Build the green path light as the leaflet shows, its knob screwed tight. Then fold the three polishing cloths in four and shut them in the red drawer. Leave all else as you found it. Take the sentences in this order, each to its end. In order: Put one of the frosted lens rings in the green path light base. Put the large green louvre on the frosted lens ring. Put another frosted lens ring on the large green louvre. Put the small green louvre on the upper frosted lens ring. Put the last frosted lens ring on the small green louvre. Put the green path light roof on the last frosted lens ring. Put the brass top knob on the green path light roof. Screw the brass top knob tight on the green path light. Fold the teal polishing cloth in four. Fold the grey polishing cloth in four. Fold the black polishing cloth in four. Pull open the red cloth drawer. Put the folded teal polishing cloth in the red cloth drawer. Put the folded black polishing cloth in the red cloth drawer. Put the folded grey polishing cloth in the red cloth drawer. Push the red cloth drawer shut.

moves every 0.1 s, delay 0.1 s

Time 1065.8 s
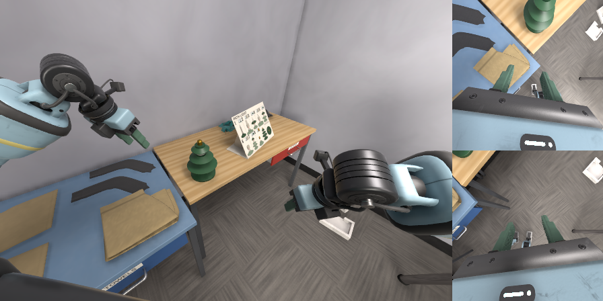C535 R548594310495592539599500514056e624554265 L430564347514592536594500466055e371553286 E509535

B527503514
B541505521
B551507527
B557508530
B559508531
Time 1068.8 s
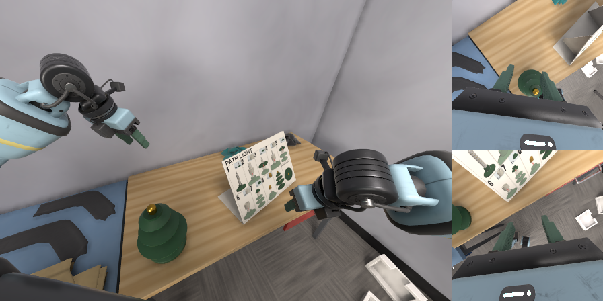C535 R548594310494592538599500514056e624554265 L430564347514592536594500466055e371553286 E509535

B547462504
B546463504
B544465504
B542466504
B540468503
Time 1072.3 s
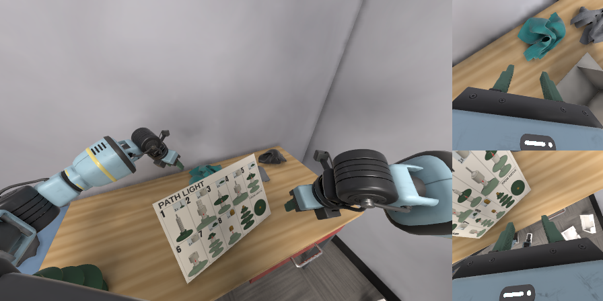C535 R548594310495592538599500514056e624554265 L442619381518589542593500462055e387577295 E509535

L507534521502501499500
L504521513
L501506504501500500500
hold
hold
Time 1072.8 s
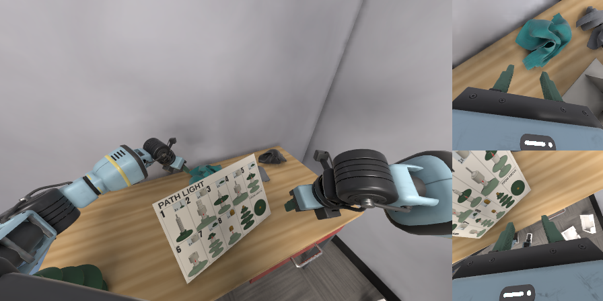C535 R548594310495592539599500514056e624554265 L444629386519588544592500461055e392580297 E509535

L500500500
hold
Le498493502
Le495486503
Le495483504
Le496483504
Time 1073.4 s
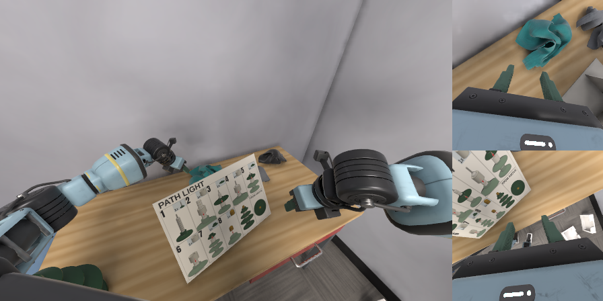C535 R548594310495592538599500514056e624554265 L444629386519588544592500461055e391576298 E509535

L500500500e496482504
Le497483504
Le498483504
Le499482504
Le499483504
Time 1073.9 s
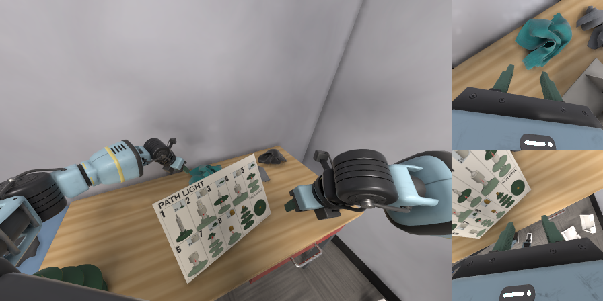C535 R548594310495592538599500514056e624554265 L444629386519588544592500461055e390566300 E509535

Le500483504
L500501499e501483504
L500499500e501487503
hold
hold
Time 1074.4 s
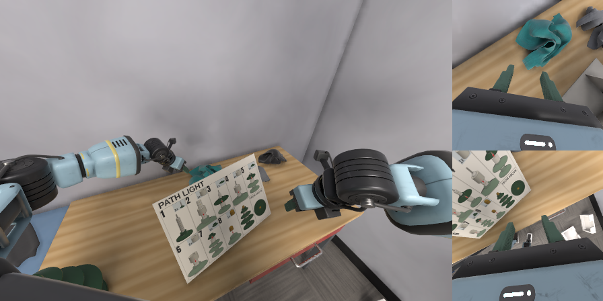C535 R548594310495592538599500514056e624554265 L444629386519588544592500461055e390559302 E509535

hold
hold
hold
L502513507501497500500
L505527515503494499496
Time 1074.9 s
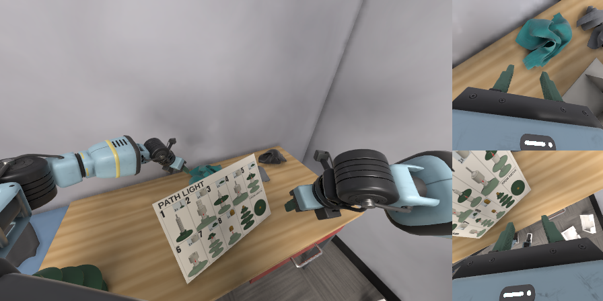C535 R548594310495592539599500514056e624554265 L444630388518587545593500463055e391560303 E509535

L507533518503493499500
L506531518504492499495
L506530517504493499500
L505530516503494499500
L503526510502496499500
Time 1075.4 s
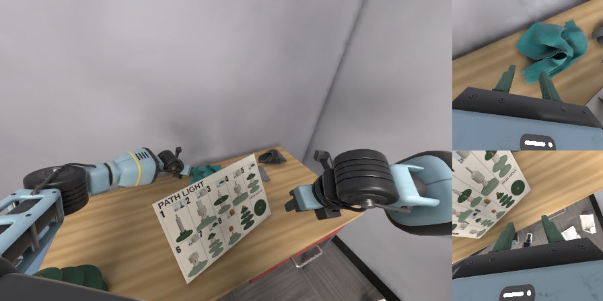C535 R548594310495592538599500514056e624554265 L448648397514584552597500475050e404571307 E509535

L501521503501498500500
L500518501
L500517500
L500511500
L500504500
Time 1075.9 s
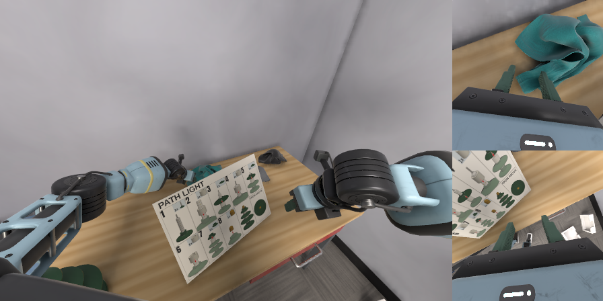C535 R548594310495592538599500514056e624554265 L448657397513584553597500477050e409577306 E509535

hold
hold
hold
L500502500
L499503500
L500504500
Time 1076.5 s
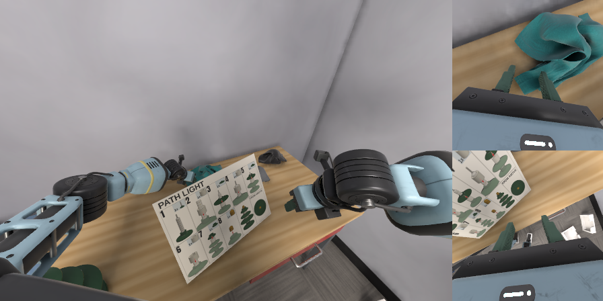C535 R548594310495592538599500514056e624554265 L448658397513584553597500477050e410577306 E509535

L500505500
L500505500
L500505500
L500506500
L500500500
